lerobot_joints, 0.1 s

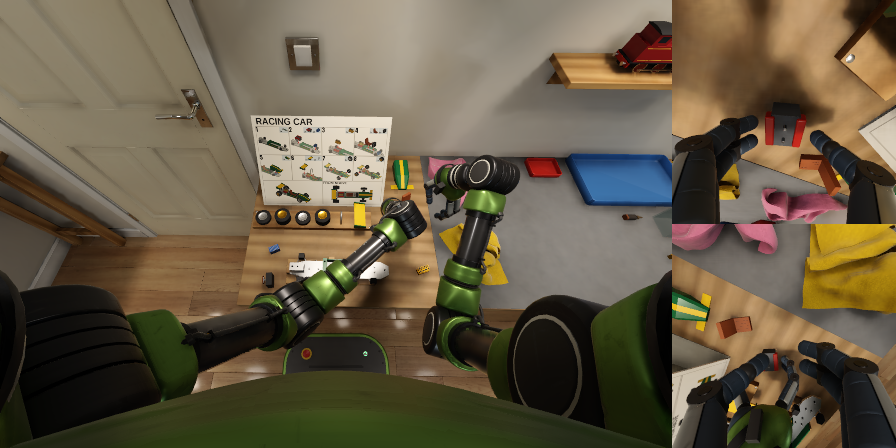R joints 16 6 118 28 -93 143, 512 -292 951, 0 0 -100, -87 -50 0, 31, tips 0 -25 145, 12 24 147, -12 24 147. L joints -50 21 75 -37 -73 -92, 510 -203 834, 14 -27 -95, 89 46 0, 56, tips 0 37 145, 12 -36 147, -12 -36 147. Torso joints 642. Base. Head 0 62. Camera 98 -2 1628, 47 0 -88, 0 -100 0
{"right_j1.pos": 16.0, "right_j2.pos": 6.1, "right_j3.pos": 117.9, "right_j4.pos": 27.7, "right_j5.pos": -93.1, "right_j6.pos": 143.2, "right_grip.pos": 25, "right_thumb_x.pos": 0.0, "right_thumb_y.pos": -24.8, "right_thumb_z.pos": 145.3, "right_index_x.pos": 11.5, "right_index_y.pos": 23.7, "right_index_z.pos": 146.5, "right_middle_x.pos": -11.5, "right_middle_y.pos": 23.7, "right_middle_z.pos": 146.5, "left_j1.pos": -49.8, "left_j2.pos": 21.4, "left_j3.pos": 74.8, "left_j4.pos": -37.0, "left_j5.pos": -73.1, "left_j6.pos": -92.3, "left_grip.pos": 45, "left_thumb_x.pos": 0.0, "left_thumb_y.pos": 37.3, "left_thumb_z.pos": 145.3, "left_index_x.pos": 11.5, "left_index_y.pos": -36.1, "left_index_z.pos": 146.9, "left_middle_x.pos": -11.5, "left_middle_y.pos": -36.1, "left_middle_z.pos": 146.9, "t1.pos": 641.7, "forward.pos": 0.0, "left.pos": 0.0, "turn_left.pos": 0.0, "pan.pos": 0.0, "tilt.pos": 62.1}

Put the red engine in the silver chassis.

{"right_j1.pos": 16.0, "right_j2.pos": 6.1, "right_j3.pos": 118.0, "right_j4.pos": 27.7, "right_j5.pos": -93.1, "right_j6.pos": 143.2, "right_grip.pos": 25, "right_thumb_x.pos": 0.0, "right_thumb_y.pos": -24.7, "right_thumb_z.pos": 145.3, "right_index_x.pos": 11.5, "right_index_y.pos": 23.8, "right_index_z.pos": 146.5, "right_middle_x.pos": -11.5, "right_middle_y.pos": 23.8, "right_middle_z.pos": 146.5, "left_j1.pos": -49.8, "left_j2.pos": 21.4, "left_j3.pos": 73.8, "left_j4.pos": -37.2, "left_j5.pos": -72.3, "left_j6.pos": -91.6, "left_grip.pos": 45, "left_thumb_x.pos": 0.0, "left_thumb_y.pos": 37.3, "left_thumb_z.pos": 146.1, "left_index_x.pos": 11.5, "left_index_y.pos": -36.5, "left_index_z.pos": 146.9, "left_middle_x.pos": -11.5, "left_middle_y.pos": -36.5, "left_middle_z.pos": 146.9, "t1.pos": 641.8, "forward.pos": 0.0, "left.pos": 0.0, "turn_left.pos": 0.0, "pan.pos": 0.0, "tilt.pos": 62.1}
